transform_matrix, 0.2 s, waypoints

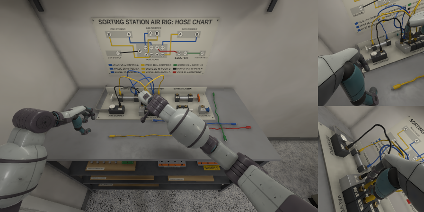R 713 73 96, 51 -9 -86, 70 62 35, 0, tips 18 49 152, 36 71 156, 8 62 152. L 527 364 116, 7 -26 -96, -100 -5 -6, 35, tips 23 -20 140, 23 -96 141, 9 -54 92. Base. Head 0 45. Camera 118 0 665, 71 0 -71, 0 -100 0
right matrix: -0.503 0.701 0.506 0.713 0.776 0.624 -0.093 0.073 -0.381 0.345 -0.858 0.096; gripper: 0.000; thumb: 0.018 0.049 0.152; index: 0.036 0.071 0.156; middle: 0.008 0.062 0.152
left matrix: 0.032 -0.997 0.067 0.527 -0.964 -0.049 -0.260 0.364 0.263 -0.056 -0.963 0.116; gripper: 0.035; thumb: 0.023 -0.020 0.140; index: 0.023 -0.096 0.141; middle: 0.009 -0.054 0.092
base: 0.000 0.000 0.000
head: -0.001 0.785

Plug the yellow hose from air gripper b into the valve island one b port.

right matrix: -0.503 0.701 0.505 0.712 0.775 0.625 -0.094 0.073 -0.381 0.344 -0.858 0.091; thumb: 0.024 0.068 0.145; index: 0.031 0.056 0.150; middle: 0.008 0.057 0.149
left matrix: 0.032 -0.997 0.067 0.526 -0.964 -0.049 -0.260 0.364 0.263 -0.056 -0.963 0.116; thumb: 0.022 -0.020 0.140; index: 0.022 -0.097 0.141; middle: 0.009 -0.053 0.092
